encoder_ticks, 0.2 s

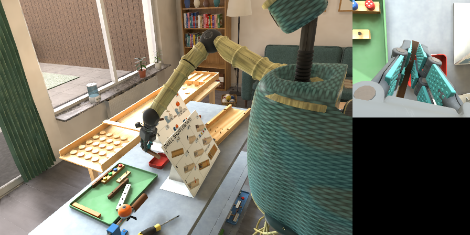R joints 113 18 40 101 78 47 100, 816 -65 138, 39 -8 -92, -22 -97 0, 11. Torso joints 776. Base. Camera -88 845 928, 53 -72 -44, -82 -56 -8
3338,2250,2509,3195,2938,2577,3188,11,776,0,0,2048

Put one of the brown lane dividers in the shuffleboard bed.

3374,2293,2491,3218,2985,2620,3239,0,776,0,0,2048
